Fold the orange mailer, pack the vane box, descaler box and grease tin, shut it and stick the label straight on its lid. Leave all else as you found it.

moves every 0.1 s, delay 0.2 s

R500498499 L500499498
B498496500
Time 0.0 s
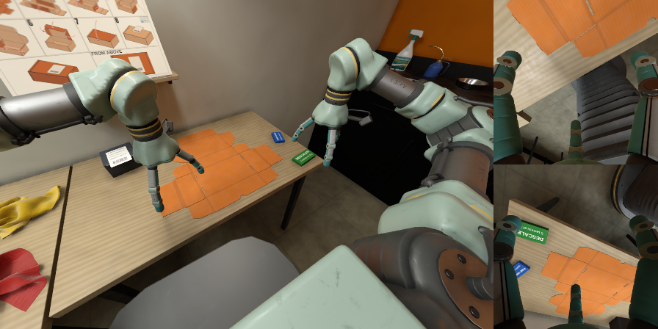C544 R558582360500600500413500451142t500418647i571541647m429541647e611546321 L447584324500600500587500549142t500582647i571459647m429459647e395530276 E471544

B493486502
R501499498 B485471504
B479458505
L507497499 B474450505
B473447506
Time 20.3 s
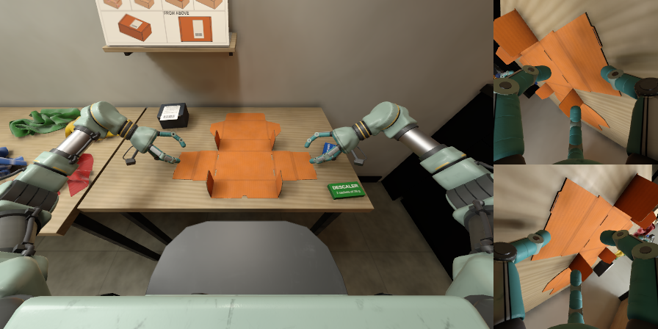C550 R562614357429570500430429499074t500454647i539522647m461522647e623575289 L431614357571570500430571500074t500545647i539478647m461477647e377581288 E500550

R500500499
R499503500 L502502499
R498506500 L504506500
R497509501 L505509500
R496510501 L506510500
R493507500 L508507500
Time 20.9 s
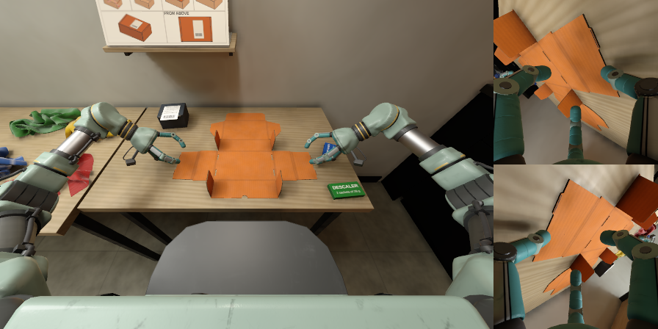C550 R562615358429571500429429500074t500454647i539522647m461522647e622576290 L431615357571570500430571500074t500545647i539478647m461477647e377582288 E500550

R491503500 L510504499
R488500499 L512501499
R488499499 L512499499e507507504
R489495499 L511495499
R491491499t500502500 L509490499t500498500
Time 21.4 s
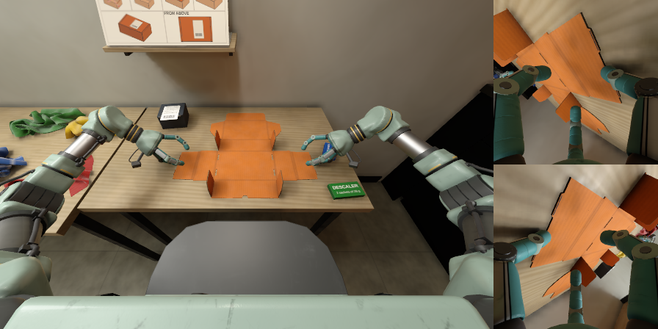C550 R559617358430571500429430500074t500454647i539522647m461522647e621577290 L434617358571571500429571500075t500546647i539478647m461477647e378583289 E500550

R491484499 L509484499
R490477499t500506499 L510477498t500493499
R485470498t500509499 L515471497t500491499
R478468497t500512499 L521468497500500498500t500488499
R469468497t500514499 L531469498t500486499
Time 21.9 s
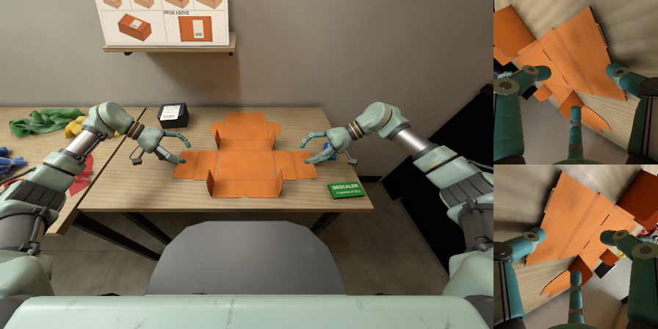C550 R557613358431572500428431500079t500447647i539522647m461522647e621575291 L436613358570572500428570500080t500553647i539478647m461477647e378581290 E500550

R460473498t500516499 L540473498t500484499
R451482498t500517499 L548482498t500483499
R446495498t500516499 L553495498t500486500
R450509498t500505501 L548509498499501496500
R459516498499500504500t500496502 L541516498500500496500t500504502
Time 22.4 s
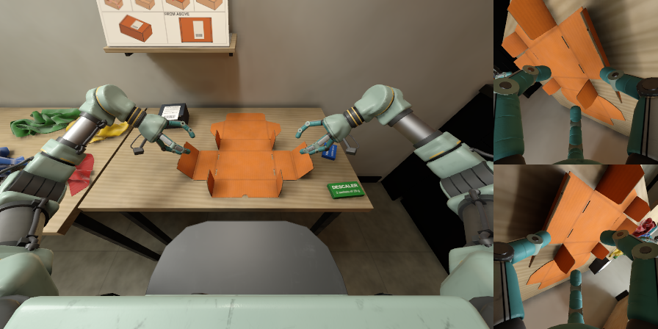C550 R546602359431573501427431499067t500465644i539522647m461522647e617573298 L447602359569572501428569500068t500535644i539478647m461477647e382580296 E500550

R472515498t500492503 L528515498t500509503
R485512498t500487503 L515513498t500514503
R503516498500500497500t500484504 L497516498499500503500t500517504
R518522498500500492500t500481504 L482522498499500508500t500520504
R529520499500500487500t500486502 L471520499500500513500t500514501
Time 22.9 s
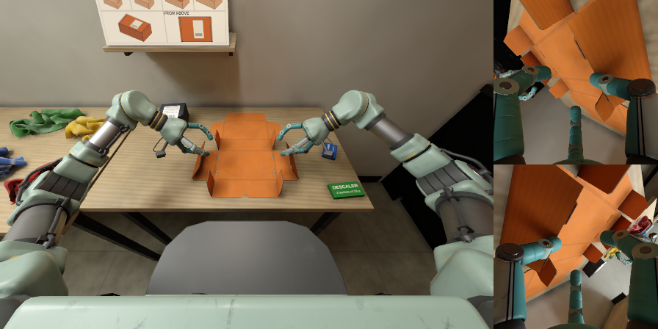C550 R534606358429570500430429499064t500468645i539522647m461522647e613577300 L460605358572570501430572501065t500531644i539478647m461477647e387585297 E500550

R535514499500500484500t500491500 L465514499500500517500t500508500
R538506499500500482500 L463506499500500518500
R536501498500500483500t500499499 L464501499500500518500t500500499
R527498499500500487500t500505499 L473498499t500496499
Rt500506500 L484498499t500494499
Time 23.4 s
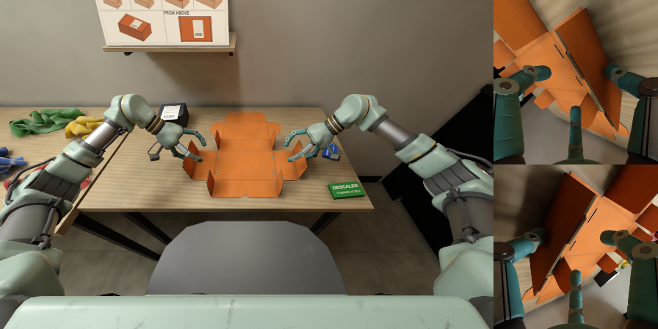C550 R545613358442582500418442499078t500448647i539522647m461522647e616572298 L448612358558582500418558500079t500551647i539478647m461477647e383579296 E500550

Rt500505500 L493498499500500503500t500495500
R502499499t500503500 L498499499
hold
hold
R501499499t500504500i496498500m504498500 L491478499500500499500t500496500i496502500m504502500
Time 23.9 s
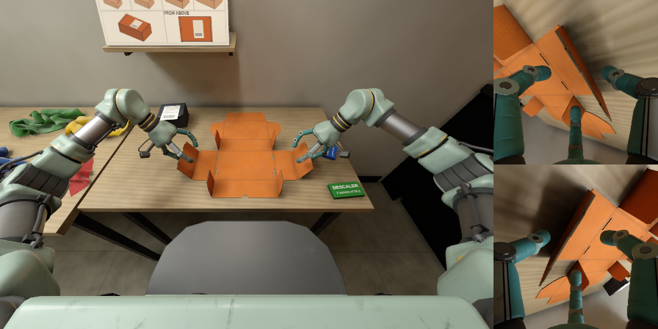C550 R551613358450586500414450500073t500455647i539522647m461522647e617569298 L442613358550586500414550500074t500545647i539478647m461477647e381576296 E500550

R502500499500500499500t500505500 L485460499500500497500t500488500i489506500m510506500
R504501499t500505500i495497500m505497500 L498454500500500496500t500488500m510506500
R505501499t500506500i495497500m505497500 L521462499500500495500t500488500i489506500m511506500
R505502499t500506500i495497500m505497500 L548476499500500495500t500496499i496503499m504503499
R505502499t500506500i495497500m505497500 L564484499500500496500t500486495i482510493m518510493e531510525
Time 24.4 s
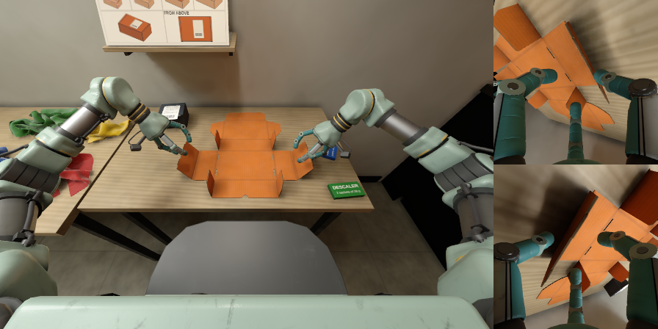C550 R552613358451587500413451500062t500461647i534520647m466520647e617569298 L441602358553585500415553500051t500533647i529483647m470483647e381571297 E500550

R504501499t500506500i495497500m505497500 L573489499500500496500t500496500i496502500m505503500e538516527
R503500499t500506500i495497500m505497500 L575493498500500496500t500489497i486508495m514508495
Rt500506500i495497500m505497500 L574500498500500495500t500503502i505497503m496498503
R501499499t500506500i495497500m505497500 L571510498500500495500t500503502
Rt500506500i495497500m505497500 L569521498500500494500i507496503
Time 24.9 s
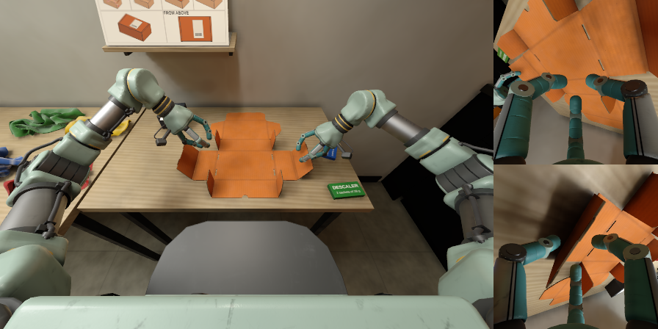C550 R553614358451587499413451500045t500470647i527515647m473515647e617569297 L467597358558582500418558500023t500522644i516491643m484491643e393576306 E500550

Rt500506500i495497500m505497500 L565530499500500494500t500502501
R500499499t500506500i495497500m505497500 L554538499501500494500
R500499499t500506500i495497500m505497500 L541542499
R500499499t500506500i495497500m505497500 L525543498501499497500
R500499499t500506500i495497500m505497500 L514540498
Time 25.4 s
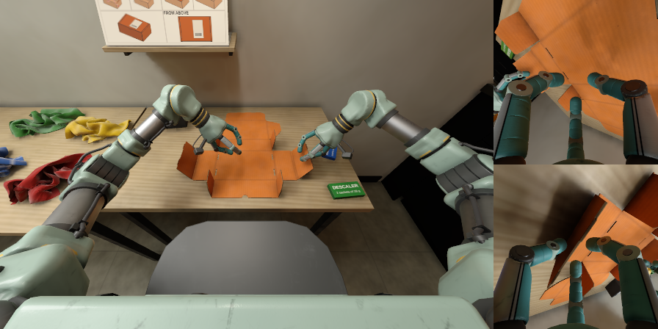C550 R553614358451587499413451500028t500479647i520511647m480511647e617569297 L491609358563577500423563500037t500527647i522487646m478487646e408587310 E500550

Rt500506500i495497500m505497500 L505535498
R500499499t500506500i495497500m505497500 L502527499
Rt500506500i495497500m505497500 L500518499
R500499499t500506499i495497499m505497499 L500509499
R500500499t500506499i495497499m505497499
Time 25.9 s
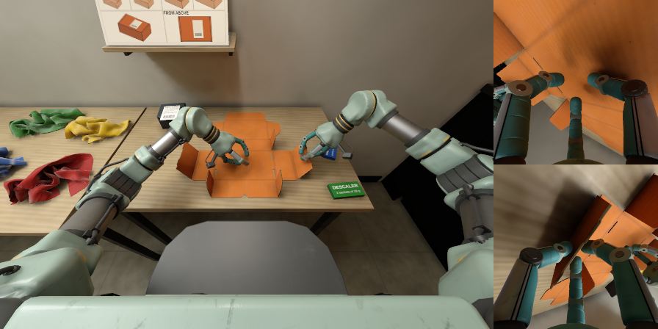C550 R554614358451587500413451500011t500488647i513507647m487507647e618569297 L495621358564577501423564500034t500523645i522487646m477487646e411595308 E500550

R500500499t500501499i495497499 Lt500506503
Ri495497500m500499500 Lt500508503
R500499499i495496499 Lt500510504
R501499499i497497499m501499499 Lt500511504
Rt500514493i485490489m516490490 Lt500513505
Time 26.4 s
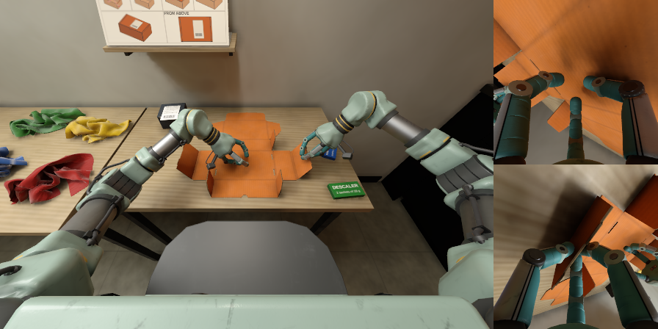C550 R554614358451587499413451500005t500489647i508505648m490506647e618570297 L495622358564577501423564500032t500520644i522487646m477487646e411595308 E500550

Rt500526484i472483475m530483476 Lt500514505
Rt500533476i465479462m535479465 Lt500515505
R500500499i466479463m534480465 Lt500515505
R500499499500500499500 Lt500516505
R498494499500500495500t500530477 Lt500517505
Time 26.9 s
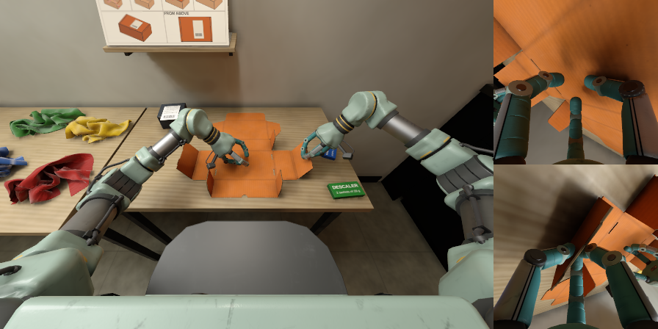C550 R554615358450587500413450500000t500492646i505504646m495505645e618570297 L495622358564577501423564500033t500522645i522487646m477487646e411595308 E500550

R494488499500500490500 Lt500518505
R488481499500500484500 Lt500519505
R484476500500500480500 Lt500519505
R478472500500500476500 Lt500520504
R473469500500501474500 Lt500520504
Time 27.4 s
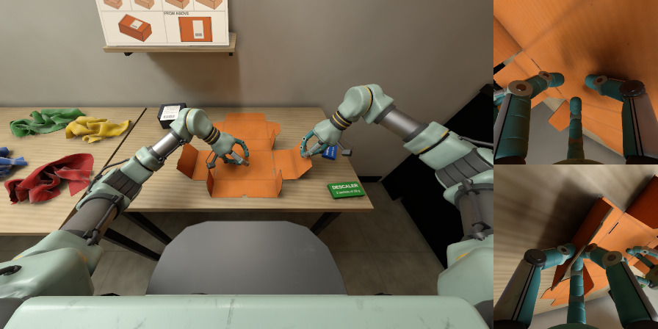C550 R552611358462593500407462499000t500492646i505505645m495505645e615565302 L495621358564577501423564500034t500523646i522487646m477487646e411595308 E500550

R465467499501500473500 Lt500521504
R458466499501500474500 Lt500521505
R450470499501500474500i466479464
R443475500500500474500 Lt500521505
R439484500500500474500m533479466
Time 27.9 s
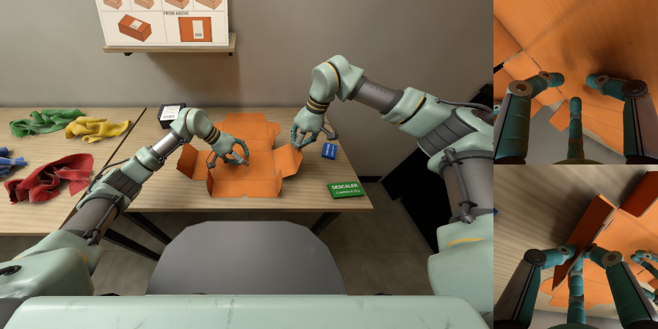C550 R540600358495600500400495499000t500492645i505505646m495505645e598549315 L495621358564577501423564500035t500525645i522487646m477487646e411595308 E500550

R437492499500500475500
R439501499500500479500
R443508499500500484500 L499506499499500500500
R449514499500500490500m533478465
R456517499t500528479
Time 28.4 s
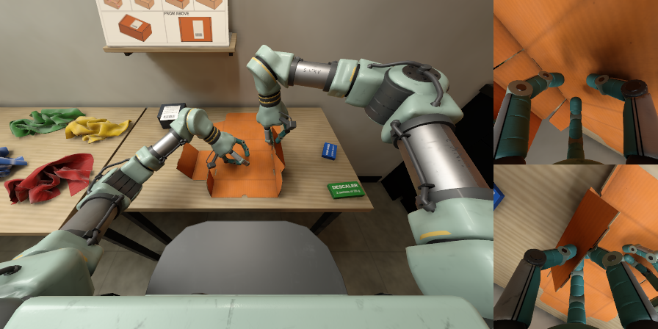C550 R519596358527596500404527500000t500493644i504506646m495506645e565537326 L495621359565576501424565500035t500525645i522487646m477487646e411595308 E500550

R469515499
hold
R494508499500500501500
hold
hold
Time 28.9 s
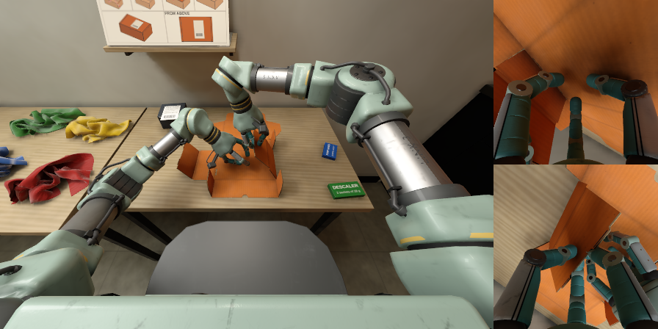C550 R507600358532595500405532500000t500494644i504506646m495507645e551538327 L496621358565576501424565500035t500525645i522487646m477487646e412595308 E500550

hold
R520498499499499510500t500527480i467477464m532478466 L495486499t500525504i504498500m496498500
R538491499499499518500t500517488i476483477m523483478 L489466499
R555484499499500525500t500497498i499495494m501495495 L473455499500500501500t500525504m497498500
R562481499500500528500t500482502i516505500m484505501 L460454499500500502500t500513501
R556472499500500528500t500480503i519507501m481507502 L447459498500500503500t500489498
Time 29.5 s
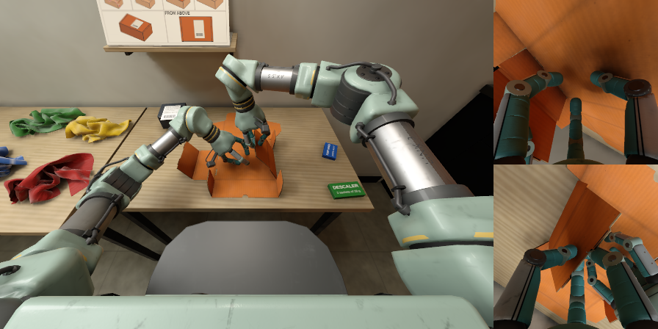C550 R512597358524597501403524500000t500493644i505506646m495507645e565539326 L494617358564576500424564499052t500543649i525485646m475486646e410591309 E500550

R542462499500500528500t500480504i520509503m480509503 L440463498t500482497
R510467497500500524500t500492502i510505502m491505502 L436465498500501503500t500483497
R479481496500500521500t500499500i502502500m498501500 L435467498
R452500496500500518500t500503500i499500500 L434473499500500502500
R439514496500500516500 L433482500500500502500
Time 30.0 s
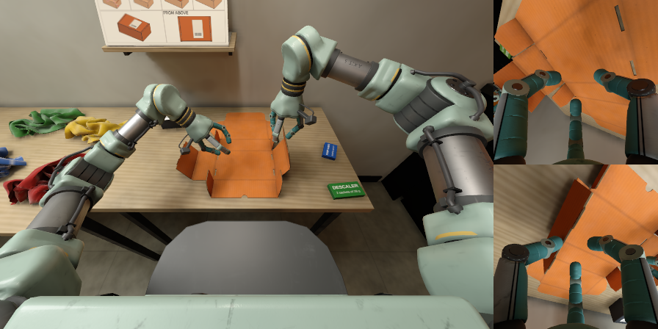C550 R526587358489599500401489500041t500471647i525514647m475514647e589544319 L473602358562579501421562500046t500532647i526485646m474485647e394579305 E500550

R439530496500500516500m501500500e472549510 L431492500
R446544495500500515500 L432501499500500502500
R460555495500500513500 L437515498500500506500
R473560496500500509500 L446526498500500511500
R485562497 L464525498500500511500
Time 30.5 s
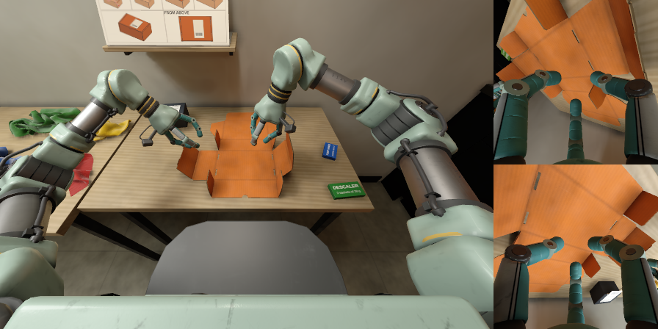C550 R505596357468595500405468500038t500473647i523514647m477513646e581561322 L447597358560580501420560500045t500531646i526485646m474485647e381572297 E500550

R491559498 L480516499
R496544498
L498501499
hold
hold
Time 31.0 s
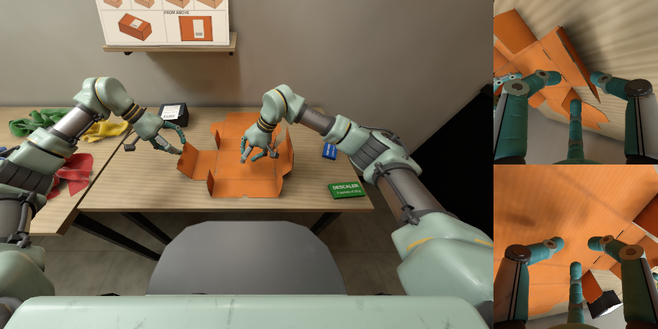C550 R498617356463593499407463500038t500473647i523514647m477513646e579575319 L435605358552585501415552500045t500531646i526485646m474485647e378571294 E500550

hold
R501499499
hold
hold
L502499499
R501499499 L503498499
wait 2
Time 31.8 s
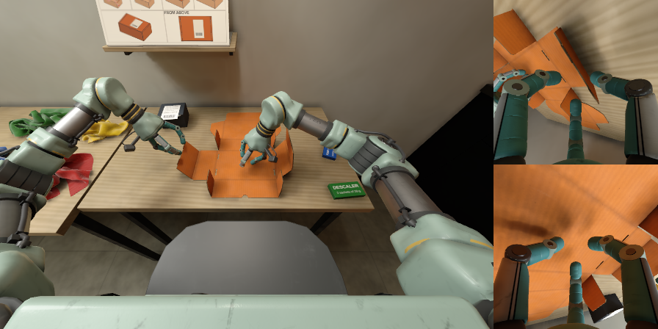C550 R498619356463593500407463500038t500473647i523514647m477513646e579576319 L435605358552586501414552500045t500531646i526485646m474485647e378571294 E500550

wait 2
R500501500 L504505499t500496500i496502500m504502500
R500505500 L507511499
R500510500 L510517499t500496500i496502500m504502500
R502514499 L511518499500500501500t500496500i496502500m504503500e509515504
R504516499 L511519499t500496500i496502500m504503500
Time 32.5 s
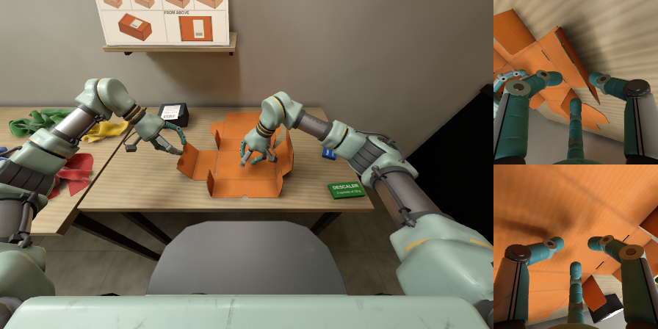C550 R498620356463593500407463500038t500473647i523514647m477513646e579577319 L436607358552586501414552500038t500527646i523486646m477486647e379573294 E500550

R506517499 L511518499t500496500i496502500m504503500
L508513500t500496500i496502500m504502500
R502513499t500494502 Lt500496500i496502500m504502500
Rt500490504 Lt500496500i496503500m504502500
Rt500487505 L500501500t500496500i496503500m504502500
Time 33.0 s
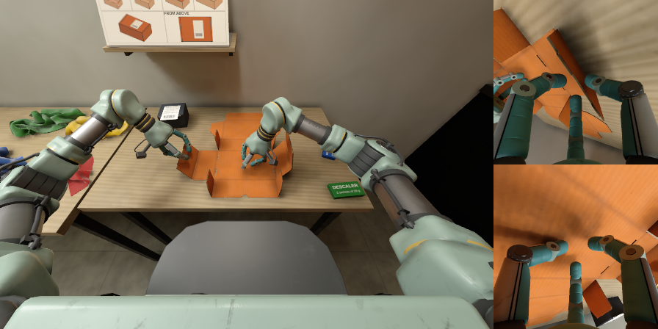C550 R499624357463593500407463499032t500482643i523514647m477513646e580579319 L440614358551586501414551500026t500521646i518489646m482490647e381577295 E500550

Rt500484506 Lt500496500i496503500m504502500
Rt500482507 Lt500495500i496502500m505502500
Rt500480508 L500500500t500495500i496502500m505503500
Rt500479508 L500500500t500495500i496502500m505503500
Rt500478508 L500500500t500495500i496503500m505503500
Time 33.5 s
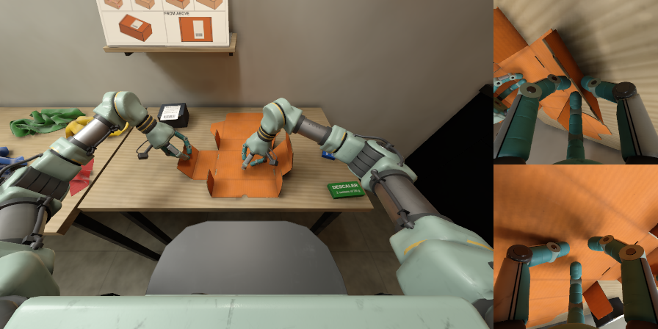C550 R500624357463593500407463499032t500482642i523514647m477513646e580579319 L440614359551586501414551500013t500515647i513493647m488493647e381578296 E500550

Rt500477508 L500500500t500499500i496503500m505503500
Rt500475508 Lt500501500i495503500m505503500
Rt500474507 L500499500i495503499m500501499
Rt500473507 L503494500500500504500t500493497i493504496m508505495
Rt500472507 L506489500500500509500t500480489i478512483m523513482
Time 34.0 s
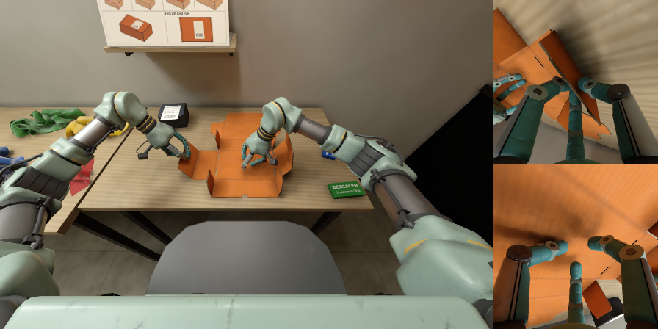C550 R499623357463593500407463499034t500479644i523514647m477513646e579578320 L440615359551586501414551500004t500513647i508496647m493496648e381578296 E500550

Rt500472507 L512481500500500515500t500470480i468519468m535520467
Rt500472507 L517476500500500520500t500469477i465520463m537521461
Rt500472506 L521473500500500523500m536521462
Rt500471506 L524472500500500524500t500470478
L529470500500500524500
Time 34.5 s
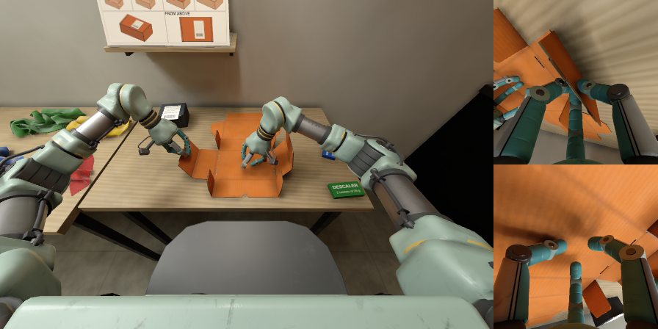C550 R499623357463593500407463499034t500478645i523514647m477513646e580578320 L442610359537593500407537500000t500509645i505497645m495497646e385570302 E500550

Rt500471506 L535468500500500524500
Rt500471506 L542470500500500524500
Rt500471506 L547473500500500523500
L548480499500500521500
Rt500471506 L545485499500500518500i466520464
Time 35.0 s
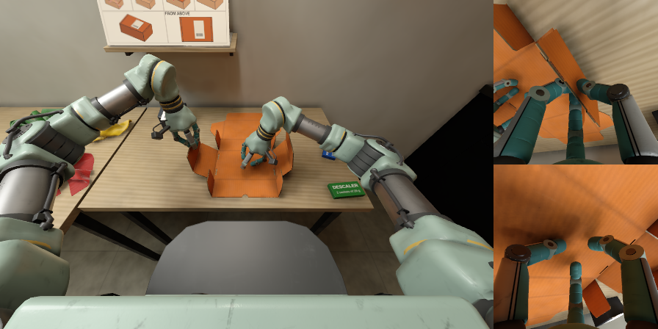C550 R499623357463593500407463499035t500477645i523514647m477513646e579578320 L454599359507600500400507500000t500509645i505497645m495497646e401555315 E500550

Rt500470506 L532491499500500512500
L519495499500500507500
hold
hold
hold
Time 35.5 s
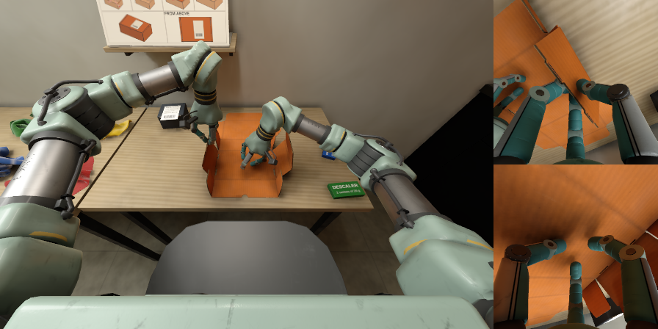C550 R499623357463593500407463499035t500477645i523514647m477513646e579578319 L466595359487599500401487500000t500509645i505496645m495496646e415546322 E500550

hold
L481502500500500493500t500475482i470518469m532519467
Rt500469506 L462501500500500486500t500490493i486509487m514509486
L447492500500500479500t500510500i509496499m491496498
L449481497500500478500t500517502i518491501m482491501
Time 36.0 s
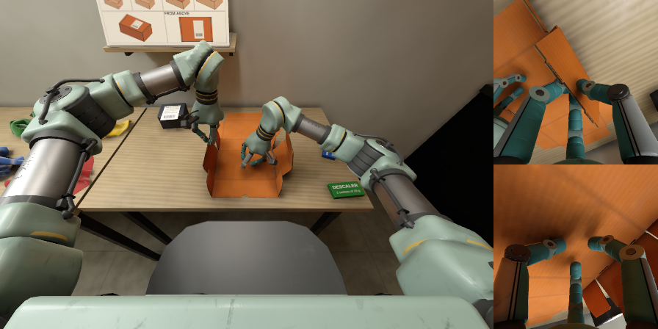C550 R498623357463593500407463499035t500477644i523514647m477513646e579578319 L462595359491600500400491500000t500509645i505496645m495496646e410548320 E500550

L470478485500500484500t500518502m483491502
L495485470
L518496456500500499500t500504500
L530504448500500504500t500499500
L535514446499500506500
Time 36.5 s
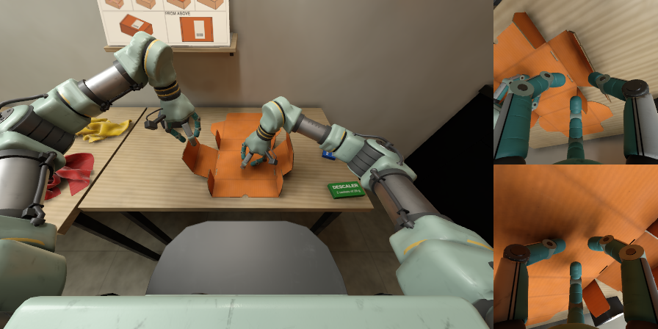C550 R499623357463593500407463499036t500476645i523514647m477513646e580578320 L453590352511599501401511500037t500528647i523487646m478487646e394552312 E500550

L535523446499500507500
L533532449499500507500
Rt500470506 L530536453500500506500
L522528466500500504500
hold
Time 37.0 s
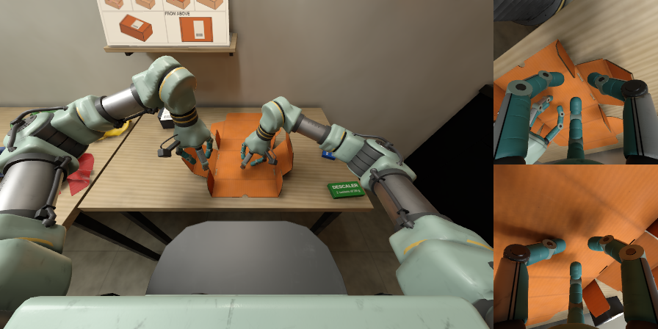C550 R499623357463593500407463499036t500476645i523514647m477513646e579578320 L465599332502600500400502500037t500527647i523487646m477487646e399558315 E500550

hold
hold
hold
hold
hold
hold
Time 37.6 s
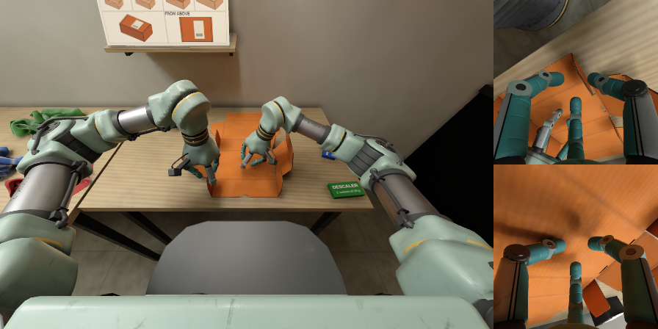C550 R499623357463593500407463499036t500476645i523514647m477513646e579578320 L468603327501600500400501500037t500526647i523487646m477487646e402562316 E500550

L501500501
Rt500471506
hold
L501500501
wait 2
R502514498 L500507500t500495500i496502500m504502500
R501514497 L500514500
R500514497 L499521500t500495500i496502500m504502500
L500523500t500495500i496502500m504502500
L499523500t500495500i496502500m504502500
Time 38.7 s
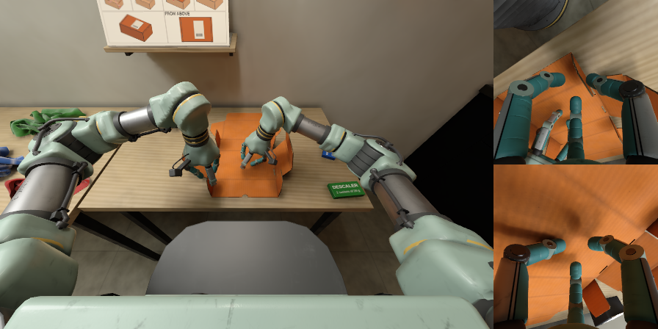C550 R499623357463593501407463499036t500476645i523514647m477513646e579578320 L468606328500600501400500500030t500522647i520489646m480489646e401564315 E500550

R501514497 L500522500t500495500i496502500m504502500
L499516499t500495500i496502500m504503500
Lt500495500i496502500m504503500
L499504500t500495500i496502500m504503500
Rt500472506 Lt500495500i496502500m504502500
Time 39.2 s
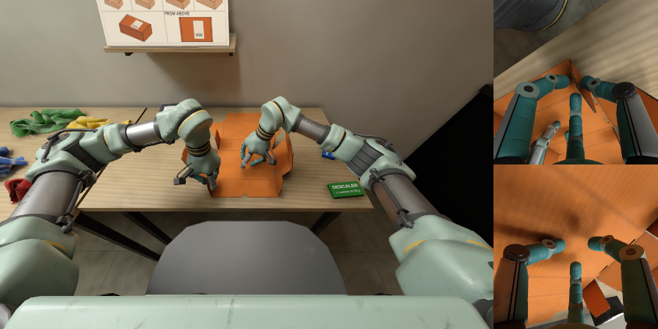C550 R498623357463593501407463499036t500476645i523514647m477513646e579578320 L468614327500600500400500500017t500515647i515491647m485492647e401569314 E500550

Lt500495500i496503500m505502500
Lt500497500i496503500m505502500
Rt500473507 Lt500501500i495503500m500500499
L500499500i495503499m499500499
Li494504499
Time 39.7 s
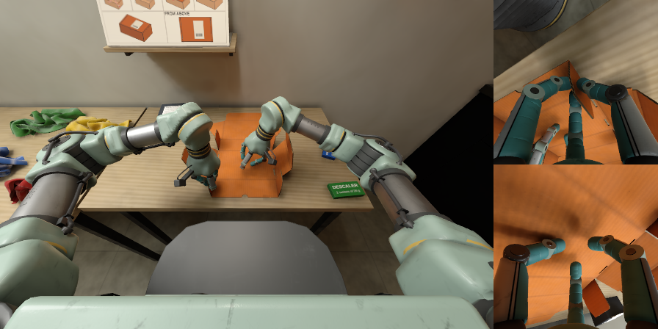C550 R498623357463593501407463499036t500476645i523514647m477513646e579578320 L467615327500600500400500500007t500510647i511494647m491494647e400569313 E500550

Rt500473506 L499499501t500492496i492505495m507505496
L500496504t500480489i478513483m522513485
L500492509t500470480i468519468m533519471
L501488515t500468476i466521463m534520466
L502486521t500469477i467521464m533520467
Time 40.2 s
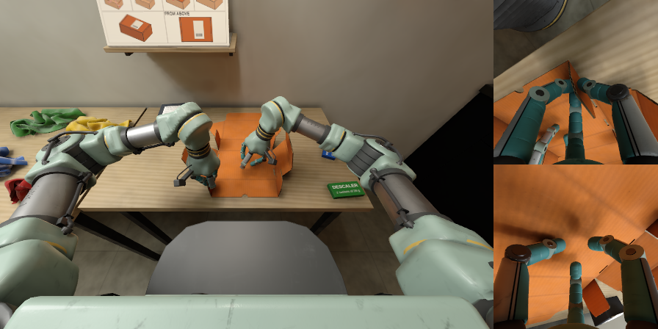C550 R498623357463593501407463499036t500476645i523514647m477513646e579578320 L467614328500600500400500500000t500509646i505496646m494496644e400569314 E500550

L502486527
Rt500474505 L503488533
L503491538m531520468
L504496539
L503503538
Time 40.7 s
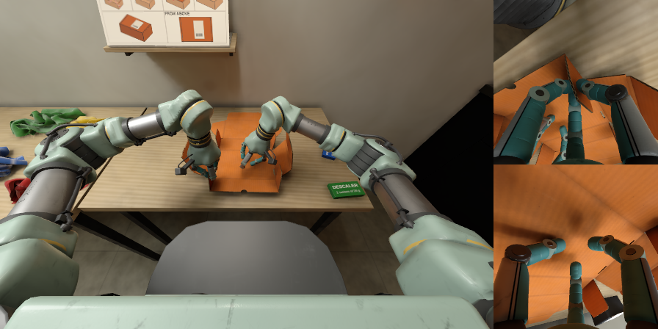C550 R498623358463593501407463499036t500476645i523514647m477513646e579578320 L468611336500600499400500500000t500508646i505496645m496496644e403565316 E500550

R501514495 L503508535
Rt500474506 L503512530
L503513524
L502513516
L502511509
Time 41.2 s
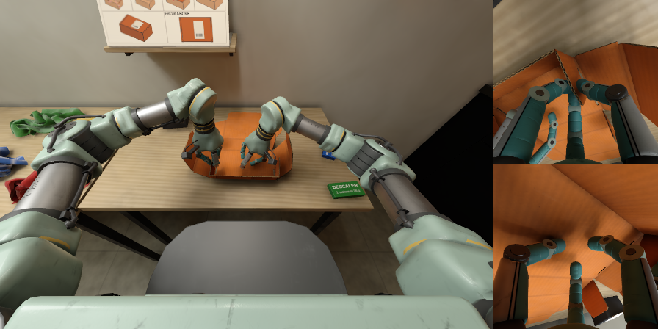C550 R498623358463593501407463499036t500476645i523514647m477513646e579578320 L468612349500600499400500500000t500508646i505496645m496495644e407564318 E500550

L501508505
L501506502i467520465
hold
hold
hold
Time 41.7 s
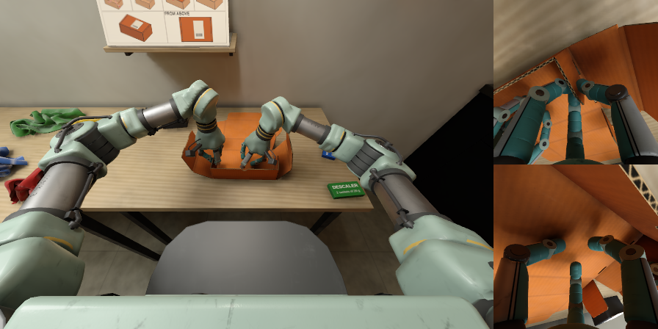C550 R498623357463593501407463499036t500476645i523514647m477513646e579578320 L469614352500600500400500500000t500508646i505496645m496495644e408565318 E500550

R498505496t500464504i507504500m493504500
R497494497t500453501i514508500m485508500
R500478496498499499500t500442496i521512500m479512500
R507465496499496497500t500442493i520511500m480512500
R513463494501490493500
R515463492502485490500t500499500
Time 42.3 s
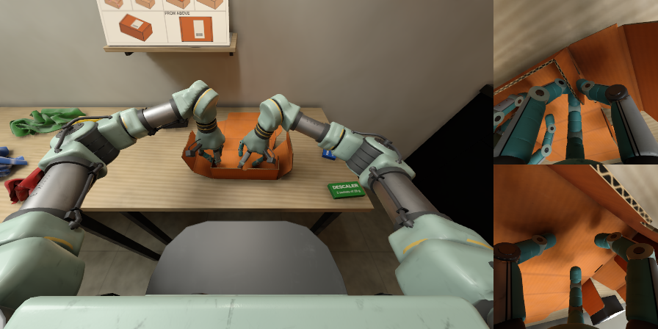C550 R498619356464593500407464499084t500439646i538522647m462522647e578574321 L469614352501600500400501500000t500508646i505496645m496495644e408564318 E500550

R516469490503481487500t500524506
R517474489503479485500t500528506i501501500
R515478489503479484500t500519503
R513482488502478484500t500509501
R505492486500478484500
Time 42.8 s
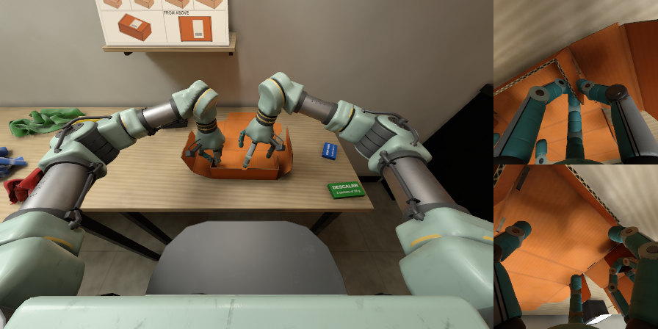C550 R504607353478598497405478478099t500438646i548528647m452528647e578559323 L469614351500600500400500500000t500508646i505496645m496495644e408564317 E500550

R498504485498479485500
R495520488498485489500
R496533493498491493500
R499541497
R500543499
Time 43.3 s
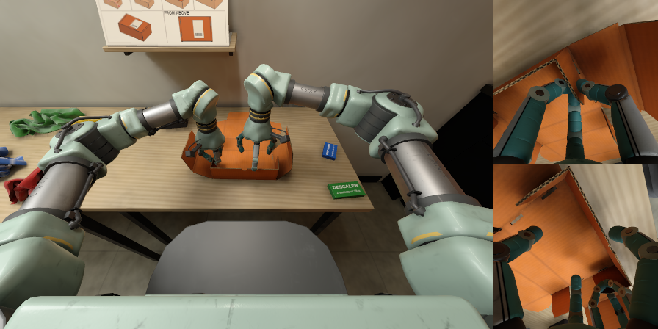C550 R505608349498600494411496454096t500444647i548528647m452528647e571552325 L469614351500600500400500500000t500508646i505496645m496495644e408564317 E500550

R501538501
R501530503
R501523505
R501519505
R501513503
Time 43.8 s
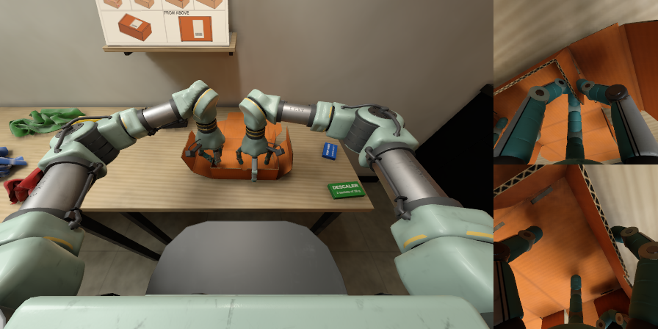C550 R505622349500600493412497452096t500444647i548528647m452528647e569561325 L469614351500600500400500500000t500508646i505496645m496495644e408564317 E500550

hold
Rm497500501
hold
Ri498499500m496499501
hold
